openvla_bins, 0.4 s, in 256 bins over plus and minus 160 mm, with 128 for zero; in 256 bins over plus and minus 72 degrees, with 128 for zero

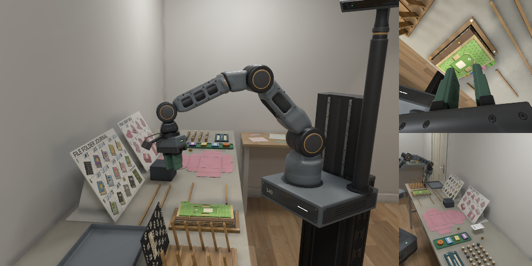R -88 113 1090, 13 98 14, -81 3 58, 24. Base. Camera 581, 1 -97 -22

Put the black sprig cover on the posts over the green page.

128 128 129 128 128 128 65 138 129 135
